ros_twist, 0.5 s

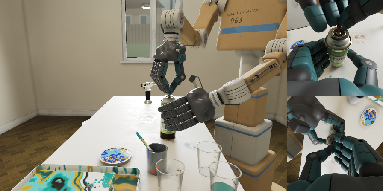R 642 -52 219, 8 0 -100, 90 -42 7, 0, tips 0 -12 180, 43 8 182, 14 8 182, -14 8 182, -43 8 182. L 647 -26 104, 33 -82 -47, -93 -37 0, 59, tips 0 52 180, 43 -32 183, 14 -33 183, -14 -32 183, -43 -32 183. Camera 1227 492 365, -62 -75 -22, -77 64 -1

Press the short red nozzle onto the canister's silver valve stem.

right_twist: {linear: {x: -0.001, y: 0.000, z: -0.001}, angular: {x: 0.00, y: 0.00, z: 0.00}}
right_gripper: {position: 0.000}
right_thumb: {thumb_x: 0.000, thumb_y: 0.000, thumb_z: 0.000}
right_index: {index_x: 0.000, index_y: 0.000, index_z: 0.000}
right_middle: {middle_x: 0.000, middle_y: 0.000, middle_z: 0.000}
right_ring: {ring_x: 0.000, ring_y: 0.000, ring_z: 0.000}
right_little: {little_x: 0.000, little_y: 0.000, little_z: 0.000}
left_twist: {linear: {x: 0.000, y: 0.000, z: 0.000}, angular: {x: 0.00, y: 0.00, z: 0.00}}
left_gripper: {position: 0.044}
left_thumb: {thumb_x: 0.000, thumb_y: 0.000, thumb_z: 0.000}
left_index: {index_x: 0.000, index_y: 0.000, index_z: 0.000}
left_middle: {middle_x: 0.000, middle_y: 0.000, middle_z: 0.000}
left_ring: {ring_x: 0.000, ring_y: 0.000, ring_z: 0.000}
left_little: {little_x: 0.000, little_y: 0.000, little_z: 0.000}
